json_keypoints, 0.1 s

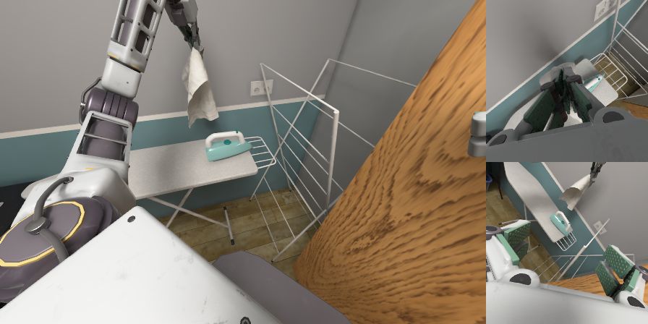R 389 -75 1427, 31 84 -45, 91 -13 39, 112. L 611 599 1410, 50 24 -83, 44 -90 1, 2. Camera 94 48 1493, 61 40 -68, 55 -84 0
{"right": {"points": [352.2, -175.1, 1481.5, 329.1, -66.2, 1401.8, 449.5, -83.1, 1453.0]}, "left": {"points": [551.8, 570.2, 1510.5, 616.4, 589.2, 1410.5, 606.5, 609.1, 1410.4]}}

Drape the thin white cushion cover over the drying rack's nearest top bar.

{"right": {"points": [352.3, -175.1, 1481.5, 329.3, -66.1, 1401.9, 449.6, -83.1, 1453.2]}, "left": {"points": [561.8, 530.8, 1530.0, 627.2, 548.9, 1430.5, 618.9, 567.1, 1430.4]}}
